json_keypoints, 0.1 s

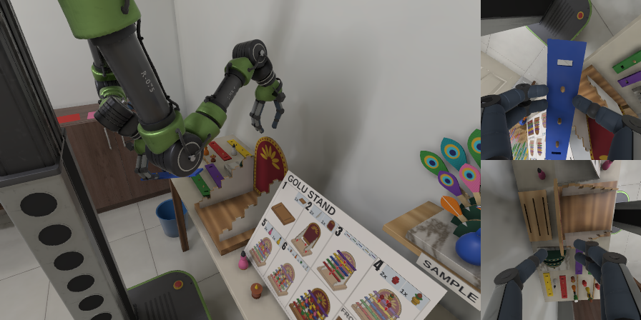R 516 -46 334, 0 0 -100, -100 -1 0, 41, tips 0 -30 149, 12 28 149, -12 29 149. L 158 24 205, 13 -30 -94, 80 60 -8, 32, tips 0 24 128, 12 -25 130, -12 -25 131. Base. Camera 68 -701 666, 40 76 -51, 88 -47 -1
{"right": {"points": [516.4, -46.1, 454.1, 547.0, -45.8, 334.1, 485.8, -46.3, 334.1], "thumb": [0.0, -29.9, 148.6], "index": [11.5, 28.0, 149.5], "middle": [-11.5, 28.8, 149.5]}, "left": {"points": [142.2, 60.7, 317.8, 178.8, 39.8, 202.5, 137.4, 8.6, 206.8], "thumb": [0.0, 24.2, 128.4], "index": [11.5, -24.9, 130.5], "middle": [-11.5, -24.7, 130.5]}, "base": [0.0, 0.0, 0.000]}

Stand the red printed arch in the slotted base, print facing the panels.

{"right": {"points": [516.2, -46.4, 454.1, 586.9, -45.7, 334.1, 445.6, -46.8, 334.1], "thumb": [0.0, -71.6, 147.0], "index": [11.5, 70.4, 147.9], "middle": [-11.5, 70.1, 147.9]}, "left": {"points": [142.1, 60.5, 317.9, 172.8, 35.1, 203.2, 143.2, 12.7, 206.3], "thumb": [0.0, 17.5, 125.5], "index": [11.5, -20.1, 129.0], "middle": [-11.5, -19.7, 128.3]}, "base": [0.0, -0.1, 0.000]}
